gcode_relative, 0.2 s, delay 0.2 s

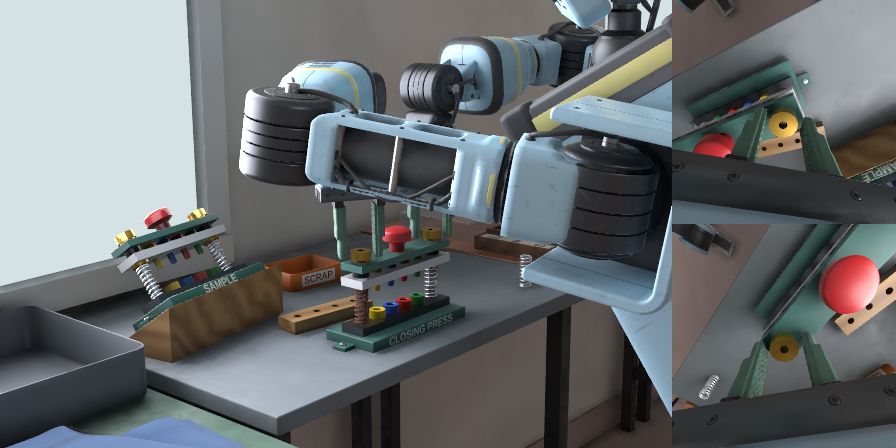R 458 -137 134, 0 2 -100, 75 66 1, 38. L 489 17 135, -2 -1 -100, 74 67 -2, 38. Base. Camera -260 1271 518, 52 -82 -23, -85 -53 -2

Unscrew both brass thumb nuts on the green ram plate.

T1 G91 G1 X0.0 Y0.0 Z0.0 A0.0 B0.0 C3.3 S0.0
T2 G91 G1 X0.0 Y0.0 Z0.0 A0.0 B0.0 C3.3 S0.0
